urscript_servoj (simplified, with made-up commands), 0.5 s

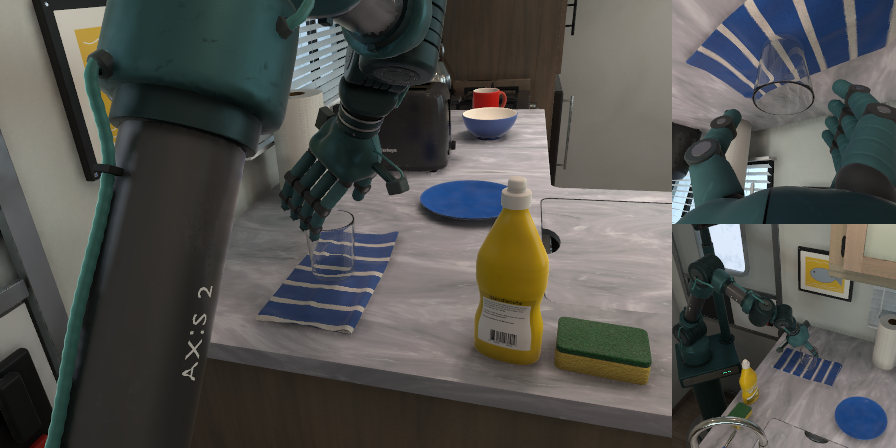R joints -37 25 94 -38 44 -129, 395 478 1034, -13 45 -88, -96 -28 0, 100, tips 0 -60 145, 35 58 147, 12 58 147, -12 58 146, -35 58 147. Camera 104 -190 1331, 37 83 -41, 90 -44 -8
servoj([-0.6388, 0.4366, 1.6369, -0.6600, 0.7687, -2.2438])
rq_move(53)
set_thumb([0.000, -0.060, 0.145])
set_index([0.035, 0.058, 0.147])
set_middle([0.012, 0.058, 0.147])
set_ring([-0.012, 0.058, 0.146])
set_little([-0.035, 0.058, 0.147])

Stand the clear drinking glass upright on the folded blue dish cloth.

servoj([-0.5805, 0.4133, 1.4772, -0.8361, 0.9187, -2.0811])
rq_move(52)
set_middle([0.012, 0.057, 0.147])
set_ring([-0.012, 0.058, 0.147])
set_little([-0.035, 0.057, 0.147])
